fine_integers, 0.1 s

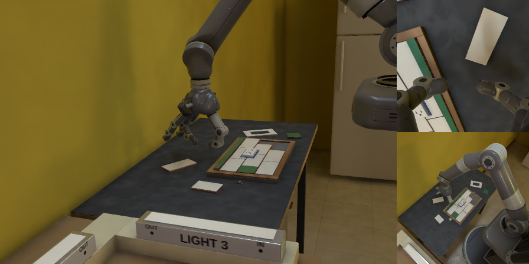R 592 99 59, 1 -1 -100, 98 -22 1, 45, tips 0 -35 158, 30 124 157, 0 33 160, -30 121 160. Base. Camera 50 1175 462, 44 -85 -29, -89 -45 -5
59204,9938,5869,24443,19581,52,4504,0,-3547,15811,3034,12409,15714,0,3288,15971,-3034,12118,16022,0,0,0

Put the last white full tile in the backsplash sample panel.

62569,13486,5031,25947,17478,99,4521,0,-3558,15831,3034,12426,15697,0,3305,15962,-3034,12508,15676,-1,0,0
